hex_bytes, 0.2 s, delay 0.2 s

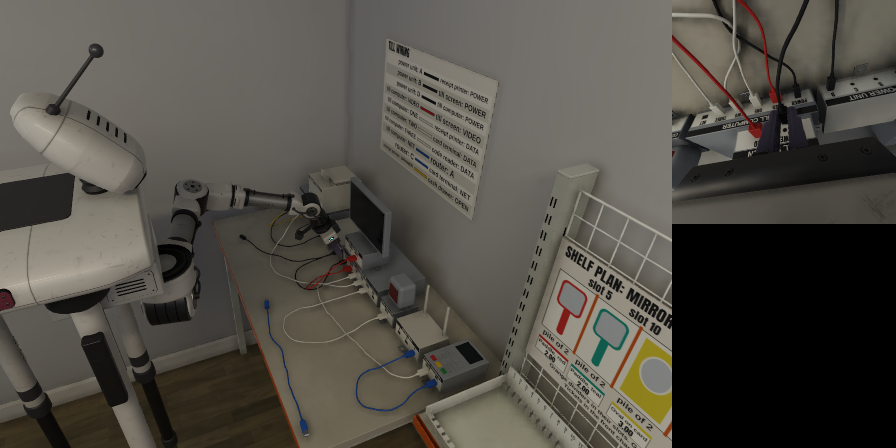R 5 944 1283, 39 91 16, -39 0 92, 12. Base. Camera 1850, 0 55 84, 100 0 0

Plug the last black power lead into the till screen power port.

7FF7F7802800800800FFF800800800
